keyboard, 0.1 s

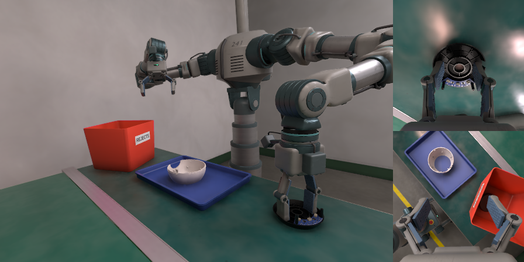R -140 5 758, 6 83 -56, -99 0 -10, 96. L 187 245 375, 0 100 0, 96 0 27, 52. Camera 264, -1 19 98, 100 6 0

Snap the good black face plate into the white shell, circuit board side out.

L> r2 x9
